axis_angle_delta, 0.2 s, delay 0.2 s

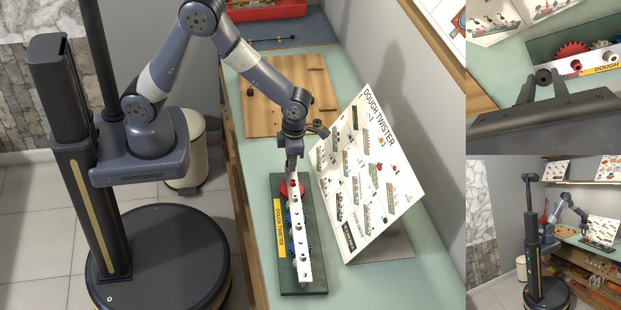R 466 -171 86, 0 0 -100, -9 -100 0, 31. Base. Camera 192 -1176 1162, 7 70 -71, 99 -12 -2

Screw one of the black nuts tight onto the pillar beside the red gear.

position: 0.2 0.1 -0.2; gripper: 2.4
base: 0.0 0.0 0.0
